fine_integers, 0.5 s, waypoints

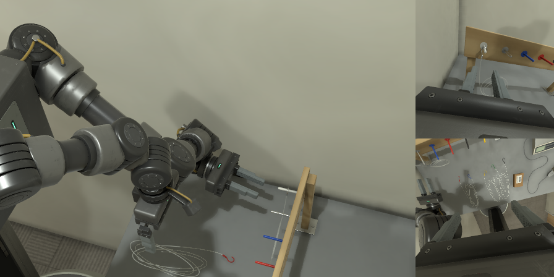R 455 40 1212, 0 0 -100, 0 -100 0, 110. L 556 347 935, 99 -8 -13, -8 -100 0, 32. Camera 834 -554 2421, -24 54 -80, 93 35 -4
45479,4039,121152,-31415,-3,14,11000,55619,34694,93460,23206,-972,20412,3206

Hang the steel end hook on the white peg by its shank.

45503,4111,121155,-31412,-4,12,11000,54873,34602,93499,23280,-866,20413,3206
